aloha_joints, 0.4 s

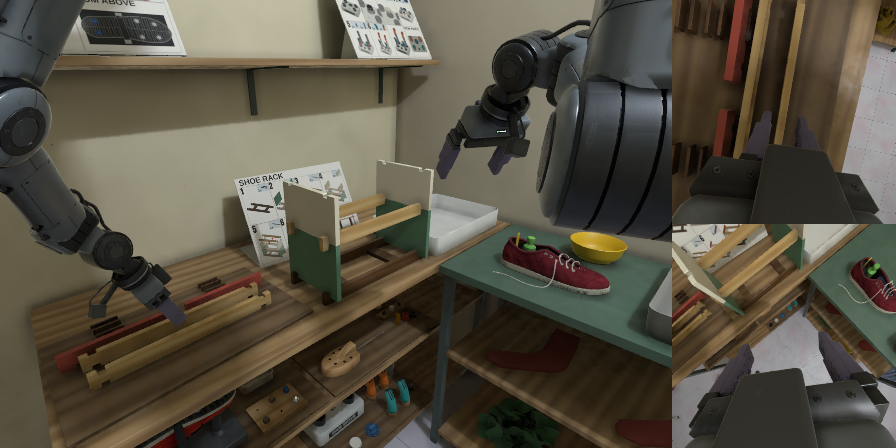R joints -29 -4 5 136 -58 -69 24, 329 -135 406, 49 28 -83, 50 -87 0, 94. L joints -35 17 27 71 -44 -13 -15, 144 442 96, 38 -20 -90, -47 -88 0, 36. Torso joints 780. Base. Camera -380 -121 565, 88 31 -37, 32 -95 -3
[-0.614, 0.289, 0.470, 1.247, -0.774, -0.229, -0.258, 0.38, -0.508, -0.077, 0.080, 2.379, -1.012, -1.203, 0.422, 1.00, 0.780, 0.000, 0.000, 0.000]

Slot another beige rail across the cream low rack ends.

[-0.449, 0.300, 0.376, 0.985, -0.686, -0.165, -0.357, 0.38, -0.509, -0.076, 0.079, 2.379, -1.010, -1.202, 0.422, 1.00, 0.780, 0.000, 0.000, 0.000]
